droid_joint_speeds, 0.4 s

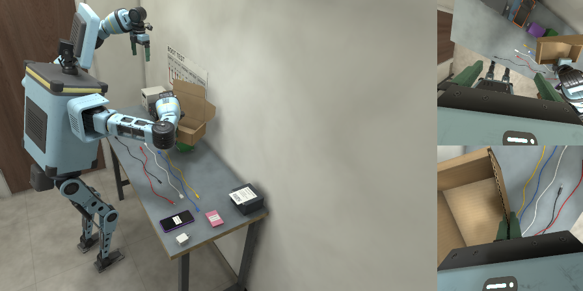R joints 104 70 -84 124 79 -103 125, 398 -375 1034, 7 -25 -97, -96 -29 0, 2. L joints 147 -7 -85 47 122 -115 63, 429 -48 1367, 0 0 -100, 0 -100 0, 110. Torso joints 477. Base. Camera -460 -1399 1907, 63 53 -57, 68 -73 7

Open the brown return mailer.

[0.05, 0.28, -0.13, -0.51, -0.03, 0.06, 0.11, 1.00, 0.01, 0.00, 0.00, -0.01, 0.00, -0.01, -0.01, 0.00, -0.002, 0.000, 0.000, 0.000]
